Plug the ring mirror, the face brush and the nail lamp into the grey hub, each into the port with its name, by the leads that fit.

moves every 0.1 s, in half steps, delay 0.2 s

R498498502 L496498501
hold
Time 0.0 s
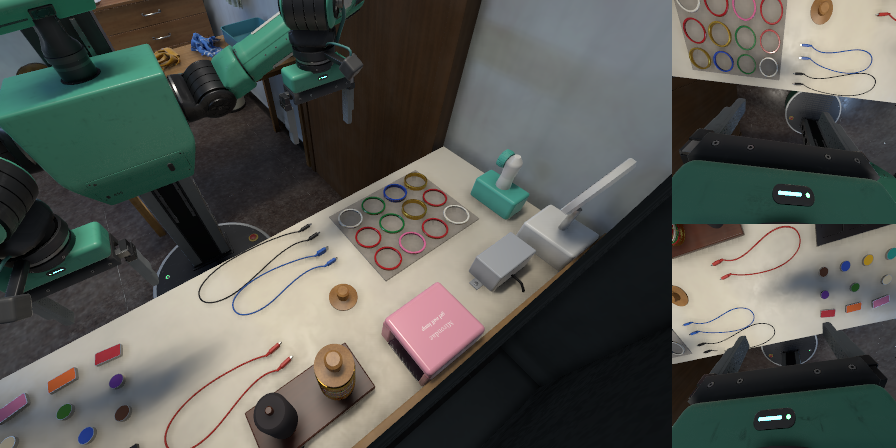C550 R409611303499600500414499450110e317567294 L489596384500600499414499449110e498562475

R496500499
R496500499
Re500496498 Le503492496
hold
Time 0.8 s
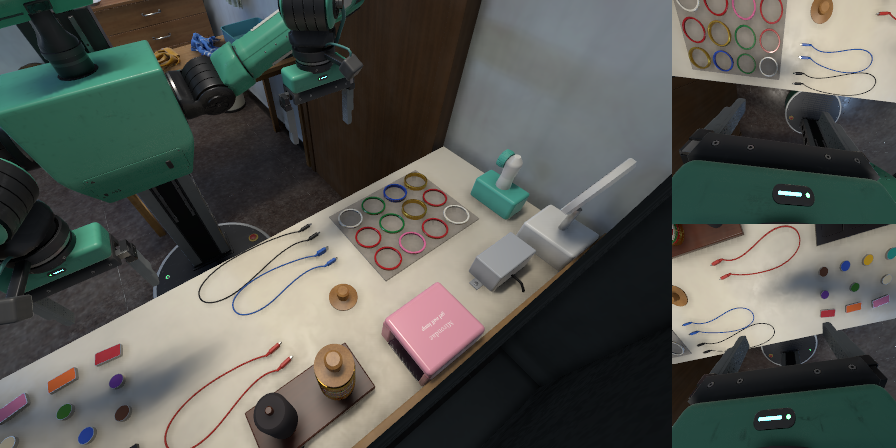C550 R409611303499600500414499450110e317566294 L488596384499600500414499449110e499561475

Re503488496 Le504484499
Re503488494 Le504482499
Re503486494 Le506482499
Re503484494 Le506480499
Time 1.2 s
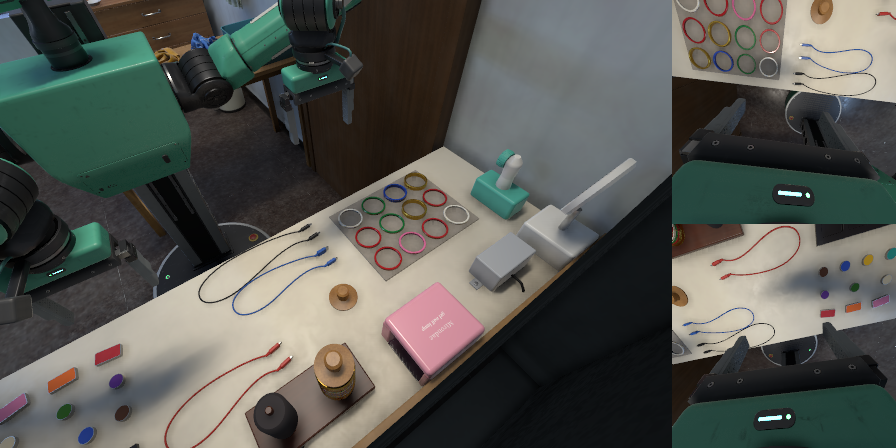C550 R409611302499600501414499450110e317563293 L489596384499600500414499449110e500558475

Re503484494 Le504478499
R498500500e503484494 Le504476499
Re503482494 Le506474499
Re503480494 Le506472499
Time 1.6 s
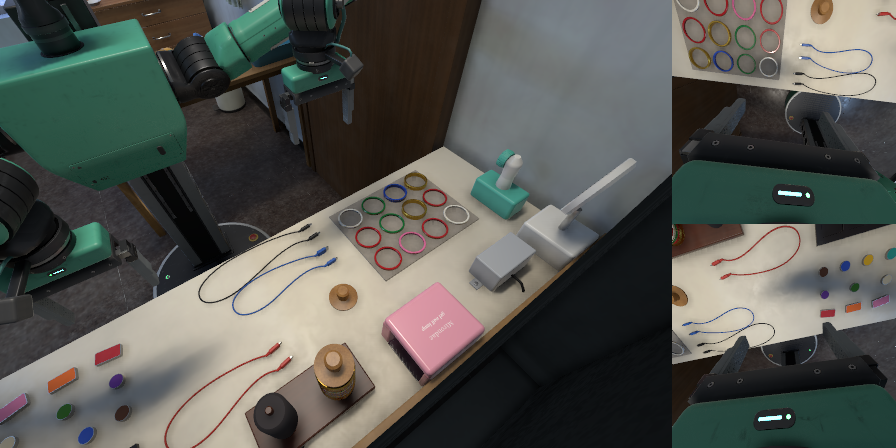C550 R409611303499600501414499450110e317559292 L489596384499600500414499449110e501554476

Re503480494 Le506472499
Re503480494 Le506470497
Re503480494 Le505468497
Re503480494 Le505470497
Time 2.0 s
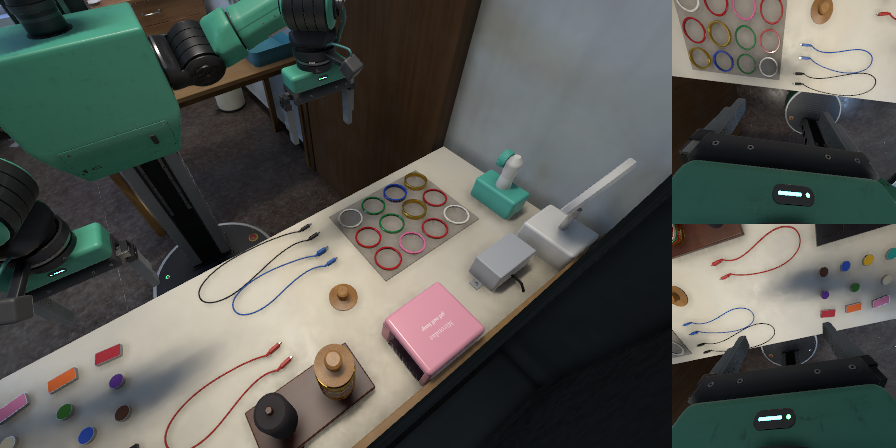C550 R409611303499600501414499450110e317555291 L489596384499600500414499449110e502549476

Re505480495 Le505472497
Re505480495 Le505470497
Re505482497 Le505468495
Re505482497 Le505468495
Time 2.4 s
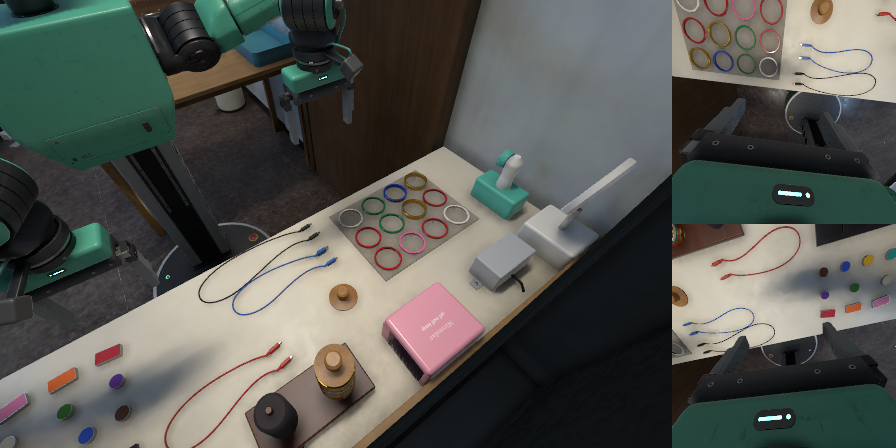C550 R409611303499600501414499450110e317550290 L489596384499600500414499449110e503543477

Re505482497 Le505468495
Re505480497 L496498501e505468493
Re506480497 Le505466493
Re506480497 Le505464493
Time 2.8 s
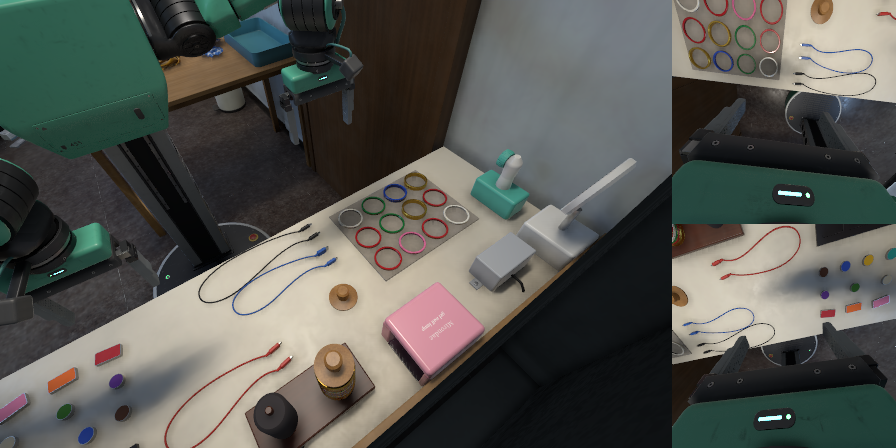C550 R409611303499600501414499450110e318546289 L489596384500600500414499449110e504537476

Re506480497 Le505462491
R498500500e506480499 Le505460491
Re506480499 L496496499e504460488
Re506482499 Le504464488
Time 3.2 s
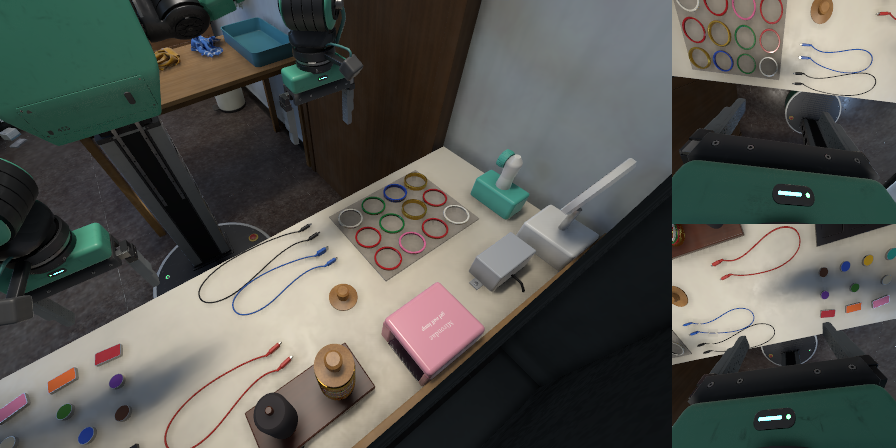C550 R409611303499600501414499450110e319541288 L489596384500600500414499449110e504530476

Re506484499 Le504468488
Re506484499 Le505470491
Re506482499 Le506466489
Re506482499 Le504460486
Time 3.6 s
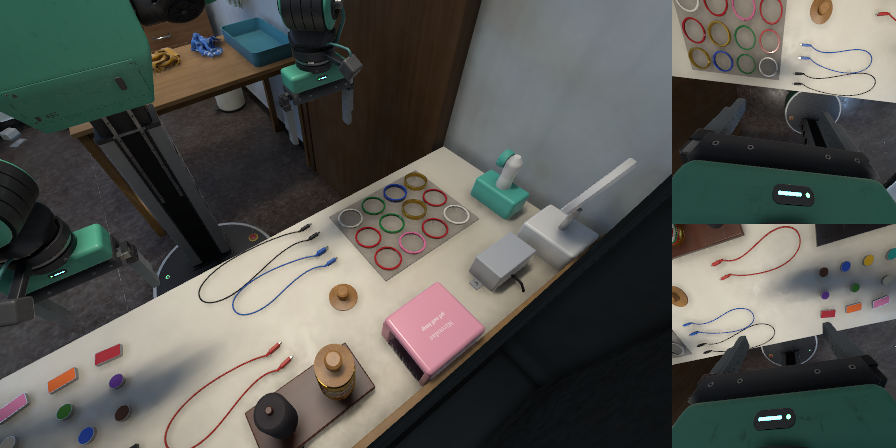C550 R409611303499600501414499450110e319537288 L488596384500600500414500449110e505523474

Re506484501 Le504462486
R496498499e506486501 Le504468486
Re506486501 Le504470486
Re506488501 Le504472486
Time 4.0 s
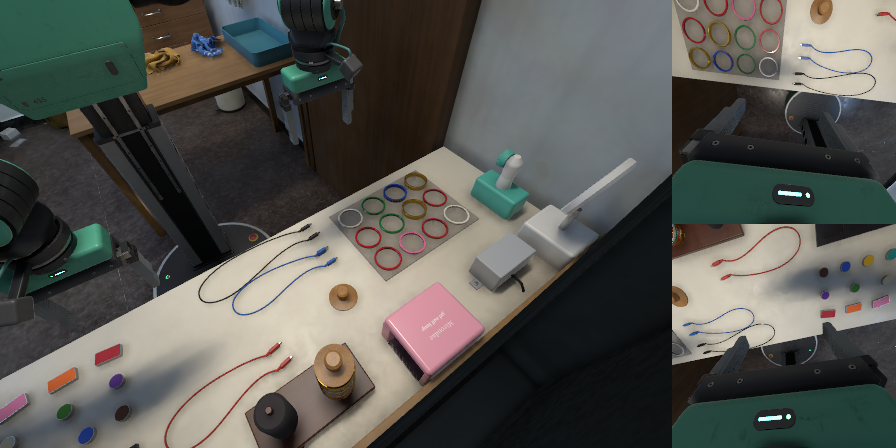C550 R409611302499600501414499450110e320533288 L489596384500600500414500449110e506516473

Re506488501 Le506474487
Re508484501 L496496501e506466483
Re508480501 Le505458478
Re508484501 Le505462480
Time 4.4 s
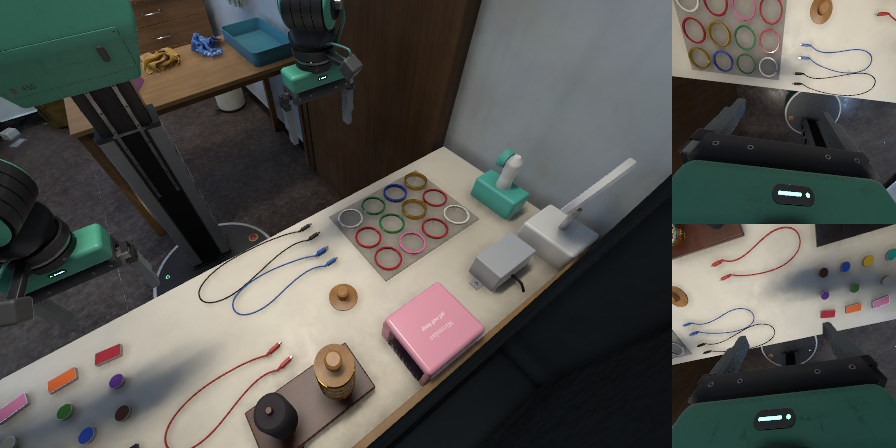C550 R409611302499600501414499450110e321530288 L489596384500600500414500449110e507510471

Re506490501 Le504472484
R498496502e506492501 L498496502e504476486
Re506492503 Le504478486
hold
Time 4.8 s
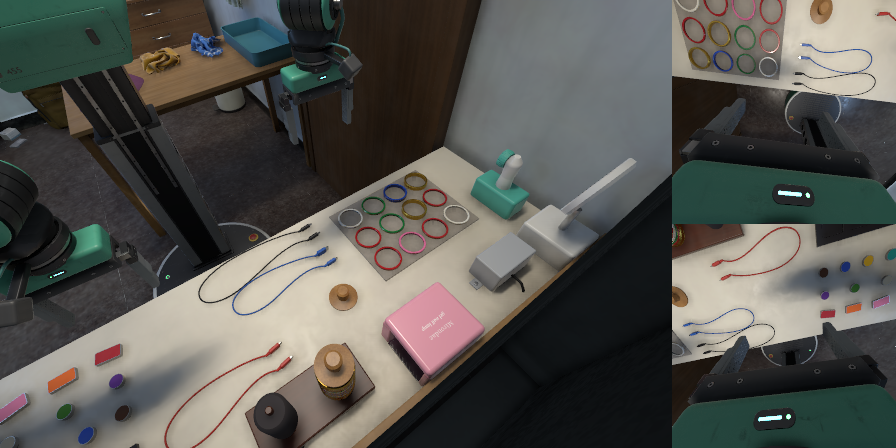C550 R409611302499600501414500450110e322526288 L488596384500600500414500449110e507503468

Re506494501 L496496501e502484486
Re506494501 Le502484488
Re504492501 Le502484488
Re504498501 Le503492490
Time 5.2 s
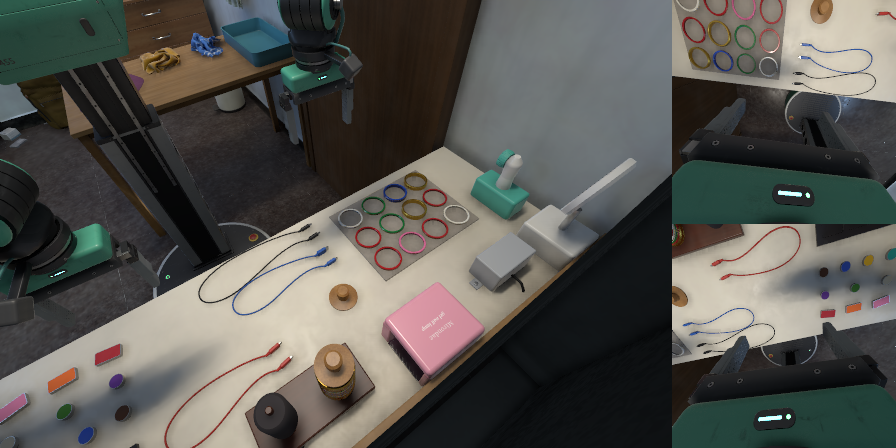C550 R409611303499600501414499450110e323525289 L489596384500600500414500449110e508500466

hold
hold
hold
hold
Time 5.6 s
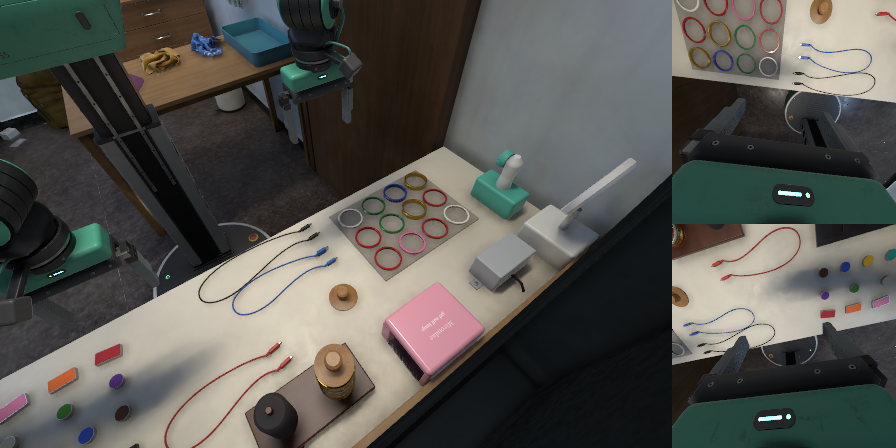C550 R409611303499600501414500450110e323523289 L488596384500600500414500449110e508498465

hold
Le502514500
Le504534513
Le504544515
L498498502e503546510
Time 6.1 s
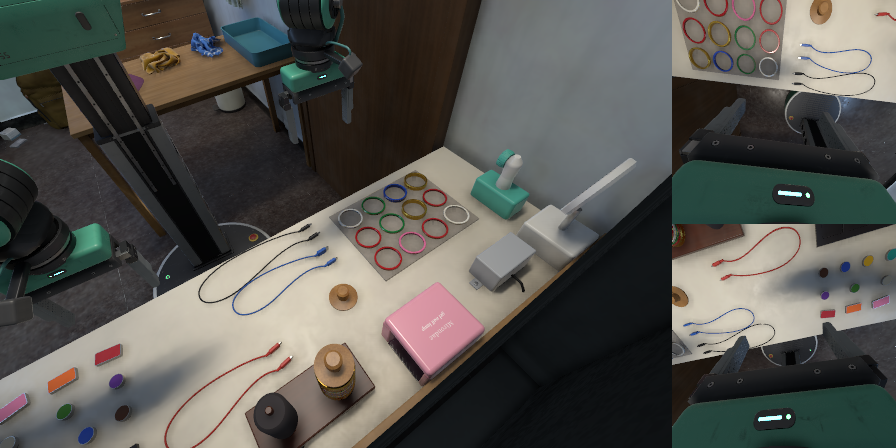C550 R409611303499600501414500450110e323523289 L488596384500600500414500449110e508499466

Le503540510
Le501538506
Le501534506
Le501532506
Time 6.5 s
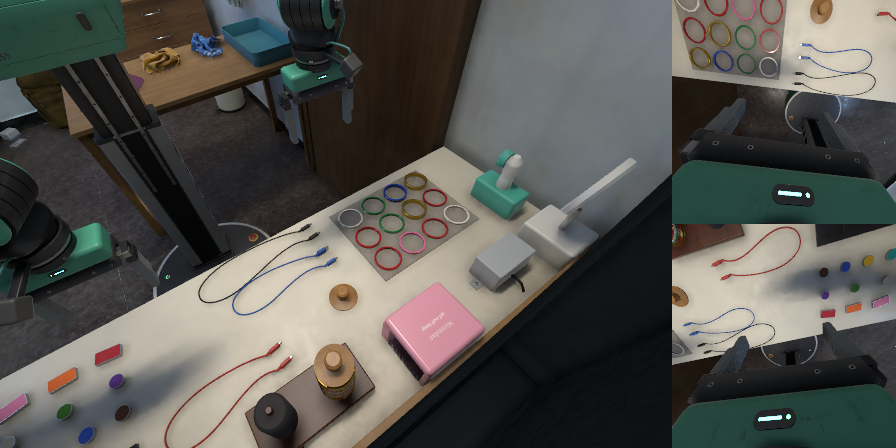C550 R409611303499600501414500450110e323523289 L488596384500600500414500449110e509509470

L498496502e501530506
hold
Re502504502 Le499530504
Le498536502
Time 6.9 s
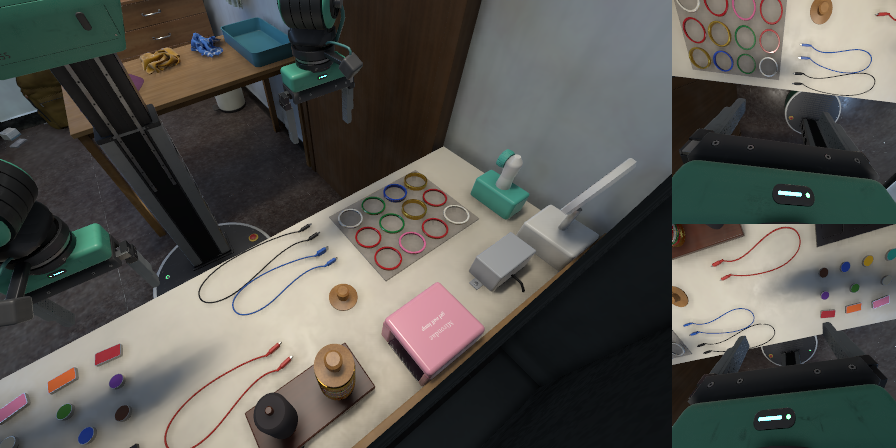C550 R409611303499600501414500450110e323523289 L488596384500600500414500449110e508516472

Le497536504
L498498500e498534502
Le498530502
Le498528502
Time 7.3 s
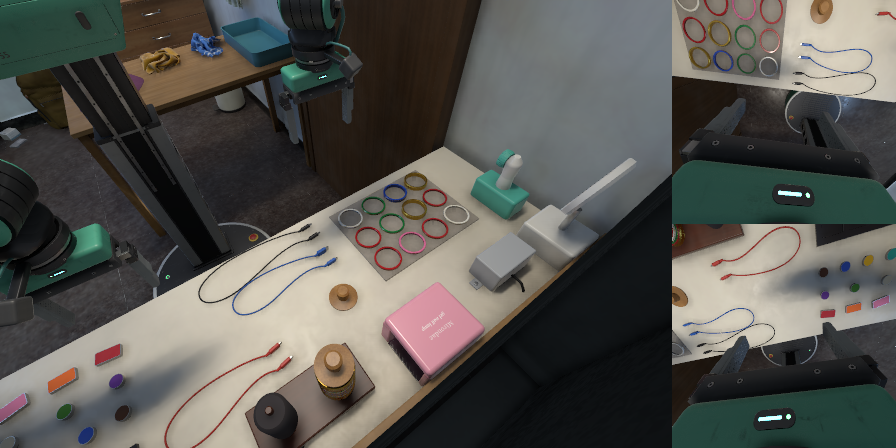C550 R409611303499600501414500450110e323524289 L488596384499600500414499449110e508522474

Le498526502
Le498526502
Le496532499
Le496534501
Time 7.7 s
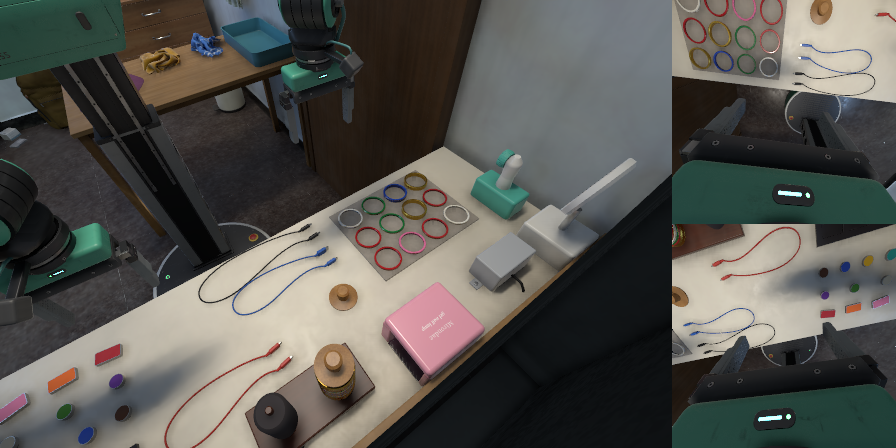C550 R409611303499600501414500450110e323524289 L489596384499600500414499449110e507527475

Le494536497
Le494538499
Le492540499
Le490544497
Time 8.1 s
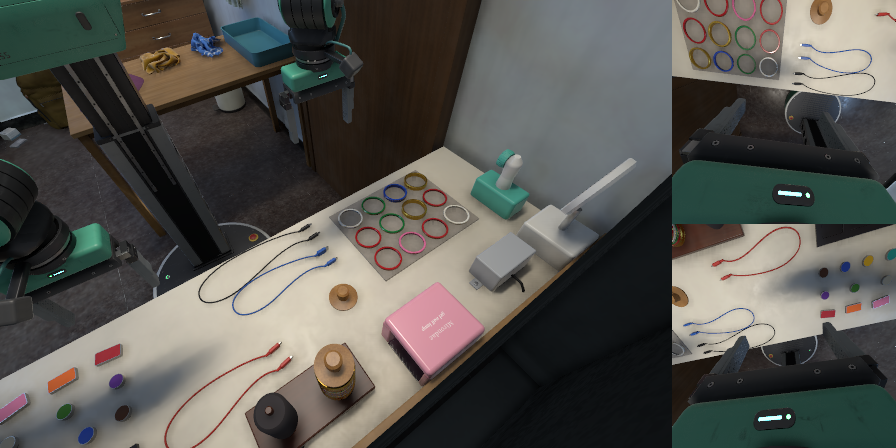C550 R409611303499600501414500450110e323524289 L488596384499600500414499449110e506534476

Le489548494
L498498500e488550496
Le486552496
Le483558494
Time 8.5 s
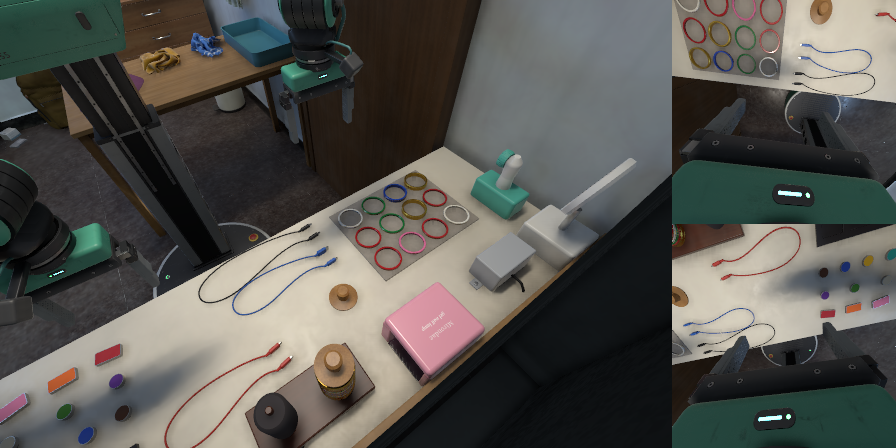C550 R409611303499600501414500450110e323524289 L488596384499600500414499449110e504542476

Le477568491
Le474572486
Le472572486
Le478554487
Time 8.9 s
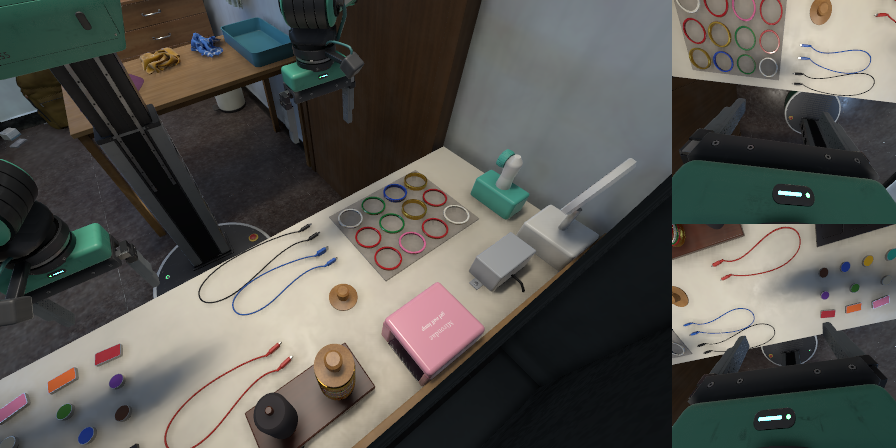C550 R409611303499600501414500450110e323524289 L489596384499600500414499449110e500553476

hold
hold
hold
hold
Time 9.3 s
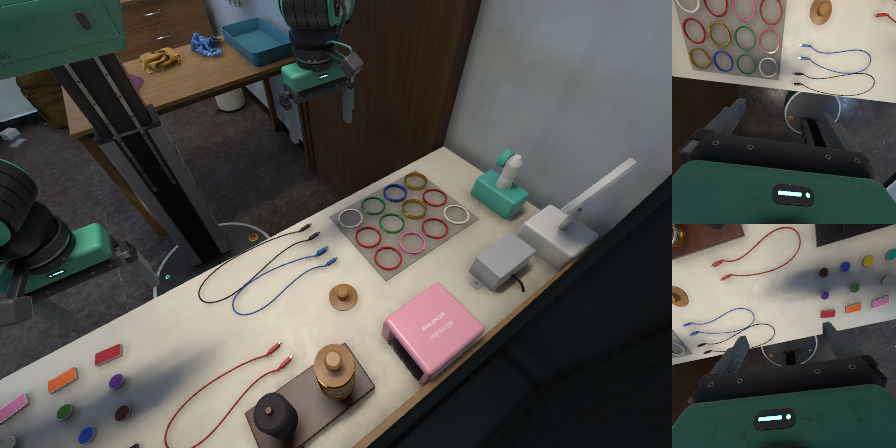C550 R409611303499600501414500450110e323524289 L488596384499600500414499449110e496563474

R499500506502502498500
R506504515507508495500e502500500
R514508528512514489500
R524510542518520486500
R533512553525526483500e501530504 L498496502
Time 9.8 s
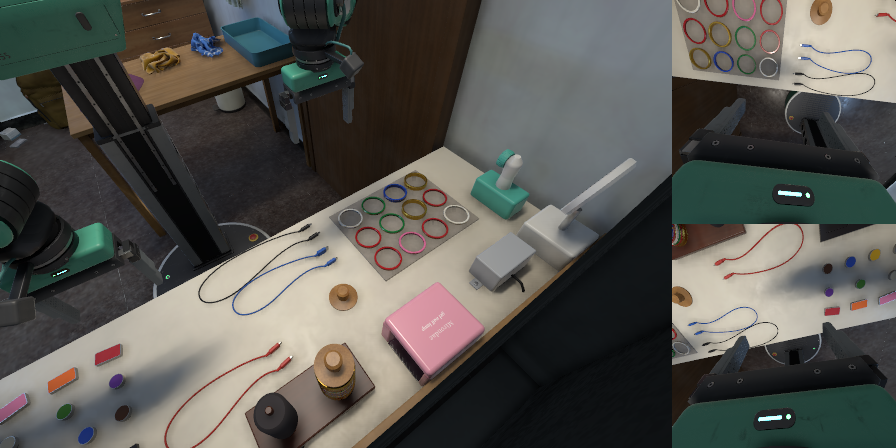C550 R410612304501600503412502452110e323524289 L488596384499600500414499449110e496563474

R540510562531532480500e501530504
R549506571537540479500e499534504
R556504578543546478500e497546506
R564494580552554477500e495554509
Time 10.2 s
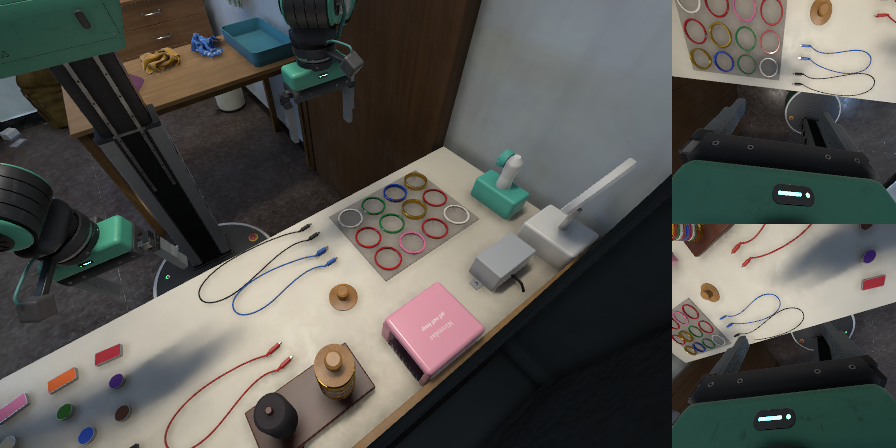C550 R418614316516597520406521474110e323529289 L489596384499600500414499449110e496563474

R568484576560562478500e490558511
R569474570568568479500e490562513
R573464559575572482500e488564514
R573458542581576485500e487568518
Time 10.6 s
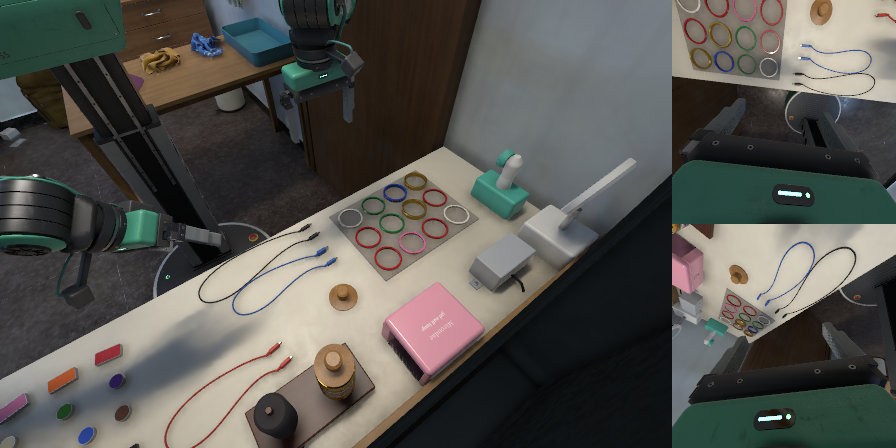C550 R433613332543580542410536525110e322539291 L489596384499600500414499449110e496563474

R571456524588578488500e485574524
R564456505592580489500e482578528
R553464483596582491500
R537476467598580491500
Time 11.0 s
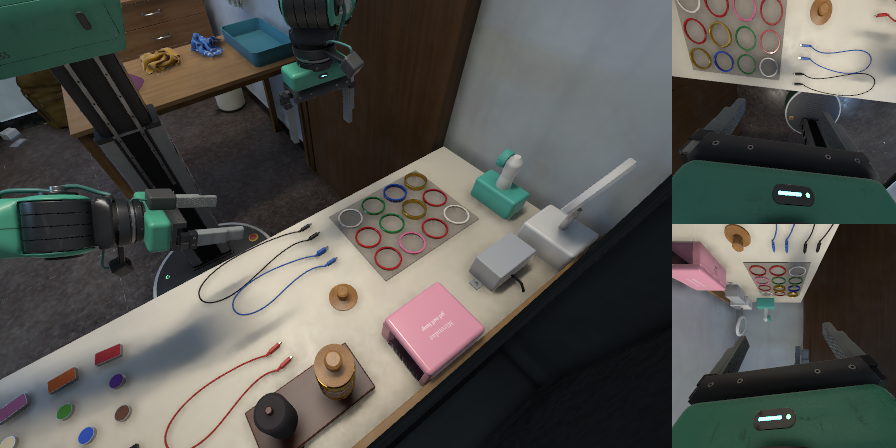C550 R448605339576546547444509582110e320551294 L489595384499600500414499449110e496563474

R523490453598580493500
R508506445598580493500e480576542
R495516437596580491500e481574546
R481524431596580489500e483572548
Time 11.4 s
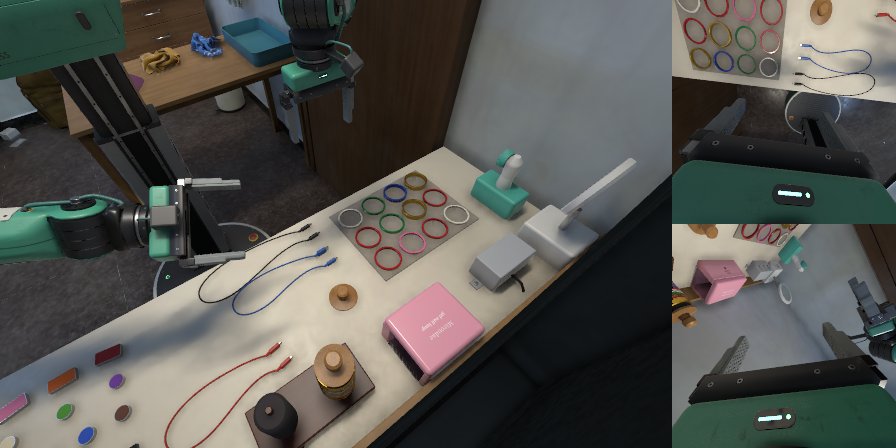C550 R456601332597518517495448585110e316566300 L488595384499600500414499449110e496563474

R471524421597582487500e487564547
R460524412599584486500e492556545
R450524406603586482500e496548542
R440524407604588478500e501540538
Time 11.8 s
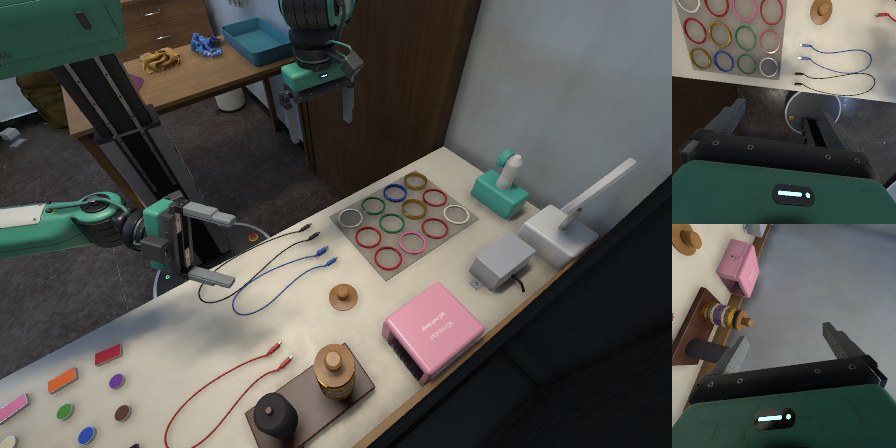C550 R453605319596514476522408534110e312580309 L489596384499600500414499449110e496563474

R431526416602590476500e505536537
R425528429600590476500e507532533
R422532449596588477500e510528532
R423532471588584480500e510524528
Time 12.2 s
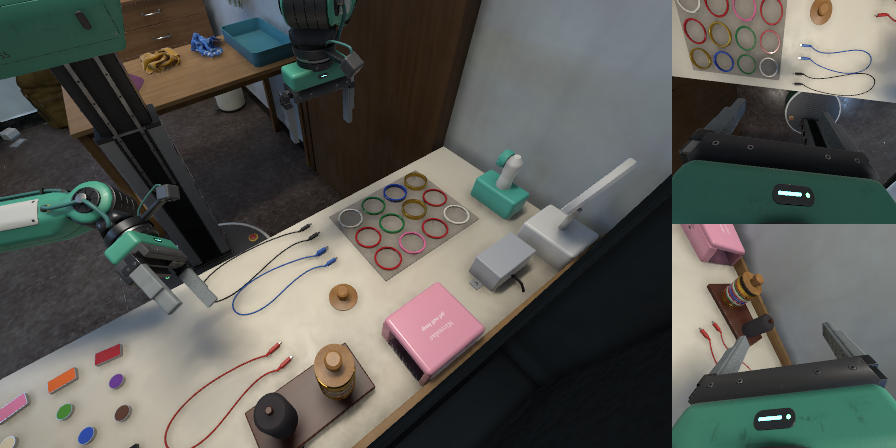C550 R442611300571535439503412452110e311589317 L489595384499600500414499449110e496563474

R426530492579578483500e511520526
R430528506570570488500e507518523
R437524515564562493500e507516523
R445518521555552496500e507514519
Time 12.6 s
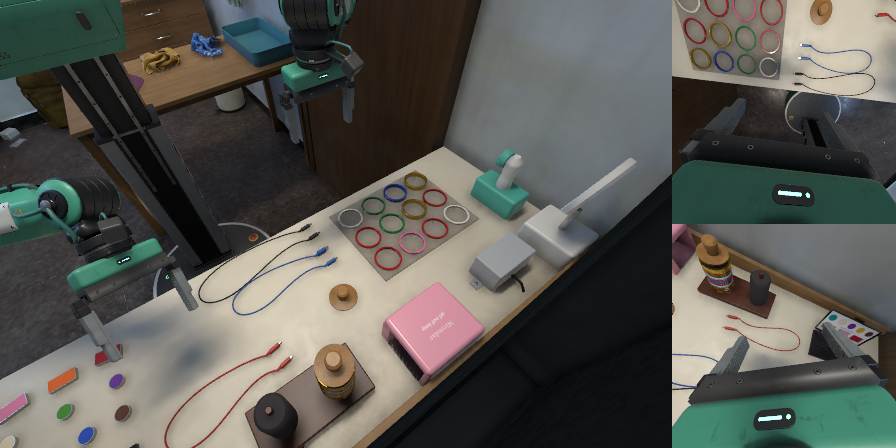C550 R425619293538571441447465423110e312594323 L489596384499600500414499449110e496563474

R452512524545544498500e506512515
R460508523536536501500e506508513
R469504520528528502500e507506511
R477502517520520501500e505504507
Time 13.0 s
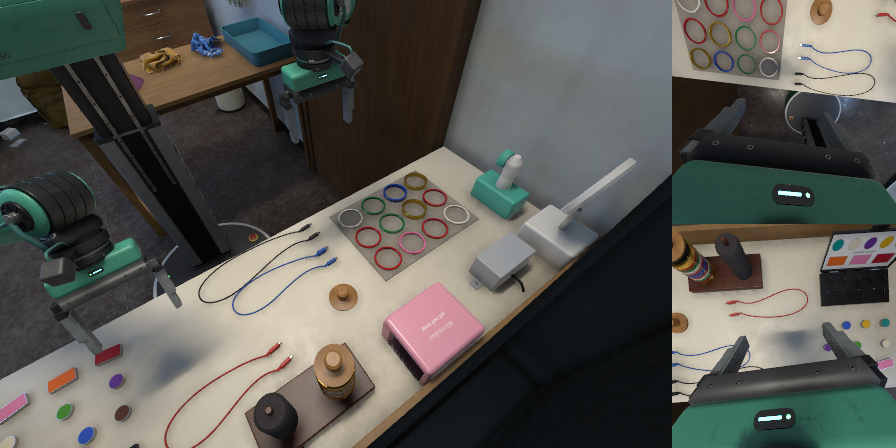C550 R414623297522589461420493440110e313597328 L489596384499600500414499449110e496563474

R484500510512512500500
hold
R496498501
hold
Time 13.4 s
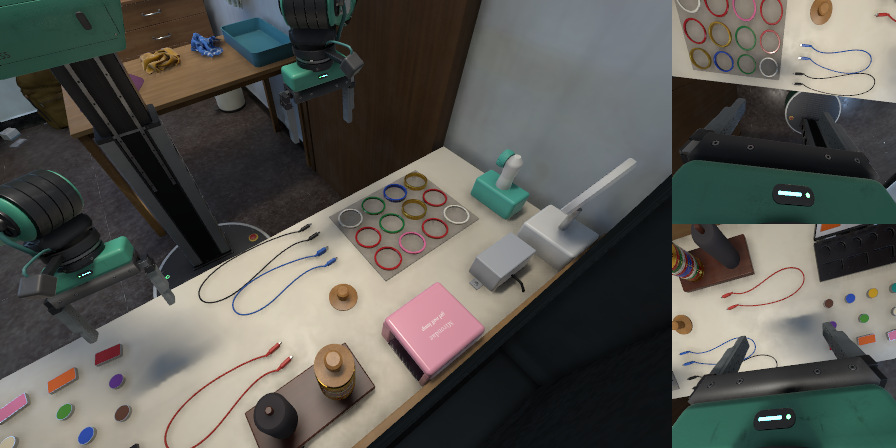C550 R411623300517594470413500450110e313598329 L489596384499600500414499449110e496563474

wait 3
R496498499
R494496499
hold
hold
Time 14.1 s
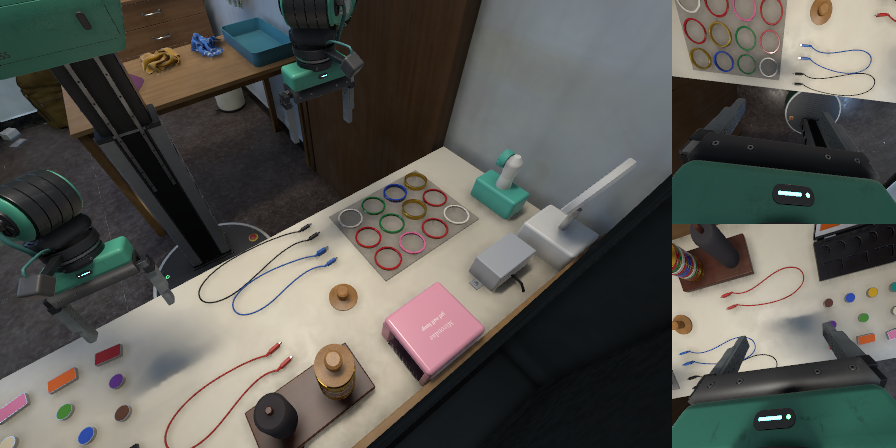C550 R411623300517594470413500450110e313598329 L489596384499600500414499449110e496563474

hold
R479492507 L507514505491502491476e500484526
R456486512 L517532508480504483500e498466554
R433478517 L526548514471506476500
R420474521 L532556515466508471500
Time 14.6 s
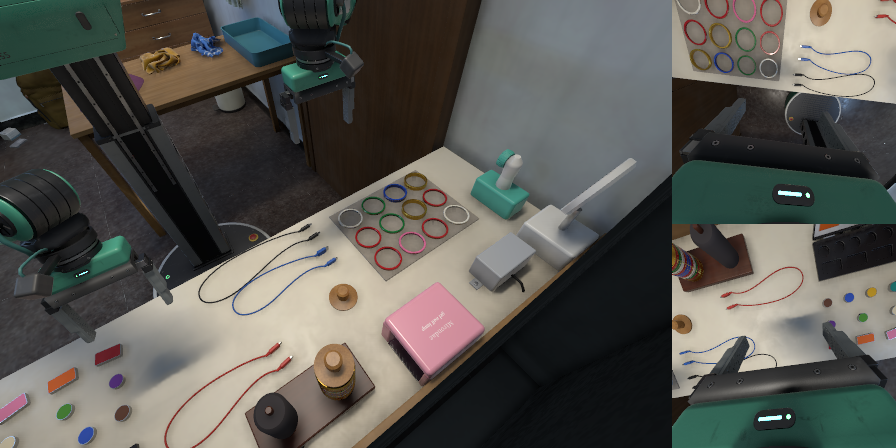C550 R409623300517594470413500450110e312599329 L489597384501600498414500449100e496562476

R421474519 L535556513466508471500
R429478516 L533550511467506473500
R446484511 L525538506474504480500
R462488509 L516526504482504485500
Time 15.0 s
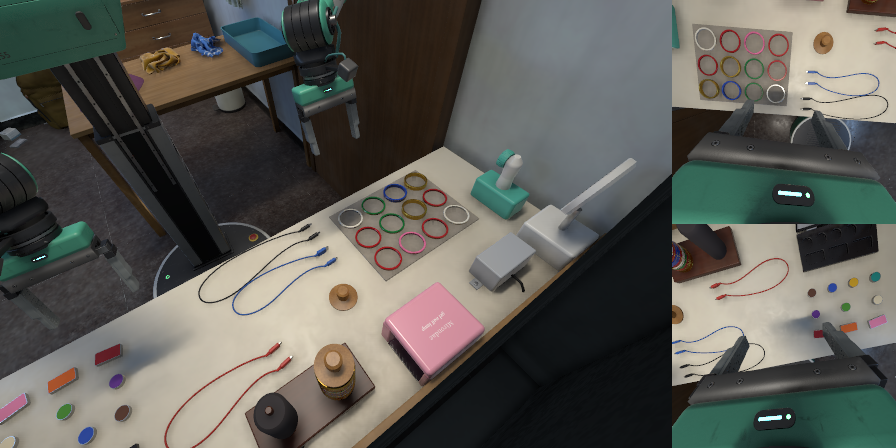C550 R395618305518594470414500450110e299600330 L496608387519595475412505453086e494552493

R479494505 L508512503
L502502502496502497500
hold
R498498500
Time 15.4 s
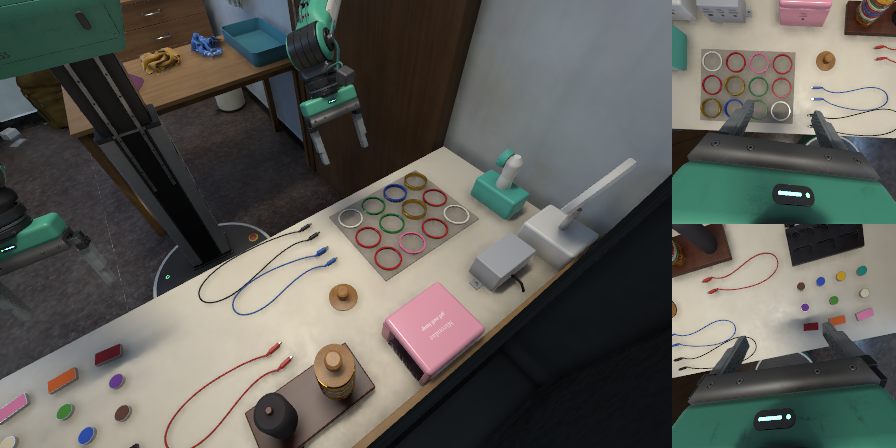C550 R387615307518594470414500450110e292600331 L501615388528588462411508454086e492547499

hold
hold
L494496503
hold
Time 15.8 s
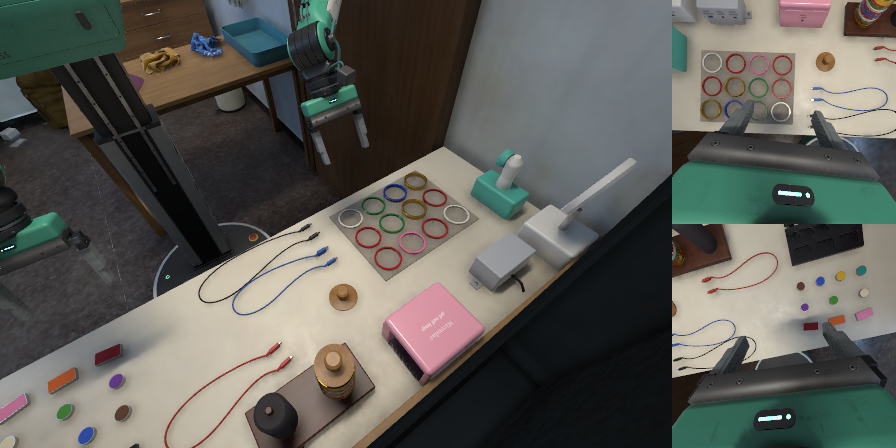C550 R387615306517594470414500450110e292599331 L501615388528588462411508455086e492546500

L495496503
hold
hold
hold
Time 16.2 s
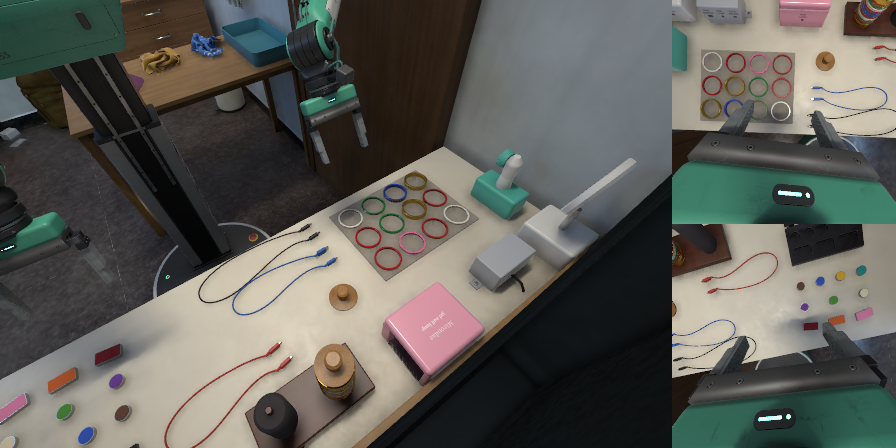C550 R387615306517594470414500450110e292599331 L500614388528588462411508455086e492546500

Le485532504
L496496499e468562510
Le456580510
Le451584505
L498498502e447584501
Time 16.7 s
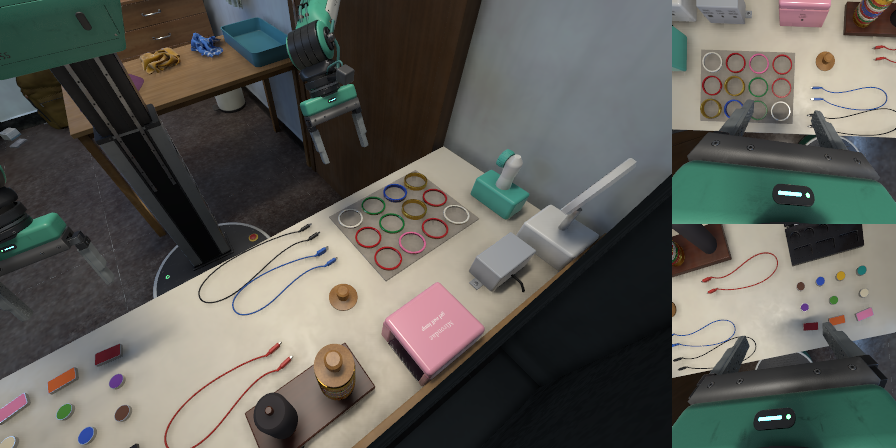C550 R387615306517594470414500450110e292600331 L500614388528588462411508455086e489552501

Le446584495
Le443582490
Le442582484
Le441578478
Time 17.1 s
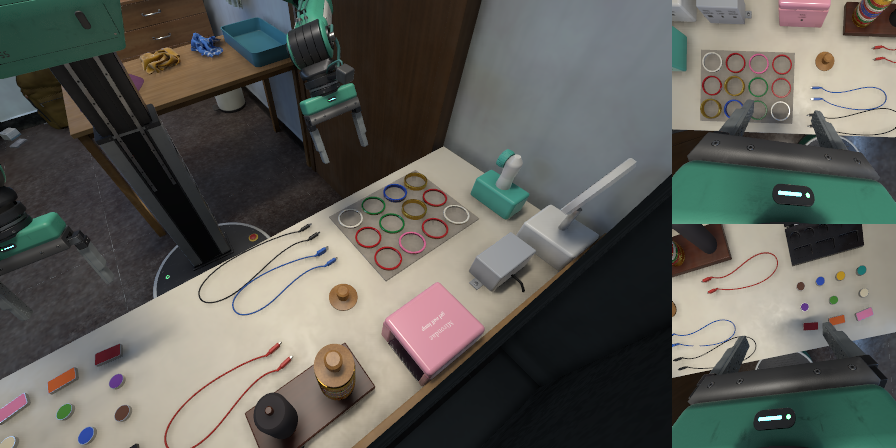C550 R386615307517594470414500450110e292599331 L500614388527588462411508455086e479568502

L498498502500498498500e439576471
Le447560472
hold
hold
